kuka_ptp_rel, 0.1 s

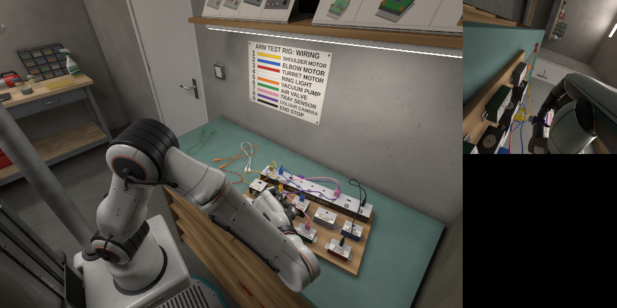R joints 45 23 117 31 114 104, 552 -108 119, 86 41 -30, -41 91 8, 2, tips 25 50 155, 26 81 157, 9 65 89, -15 62 79, -32 60 71. Torso joints 479. Base. Camera 159 -499 731, 38 70 -60, 85 -52 -7

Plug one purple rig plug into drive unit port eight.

PTP_REL {A1 -0.02, A2 0.70, A3 0.45, A4 0.56, A5 -1.08, A6 -0.84}
GRIP(0.0)
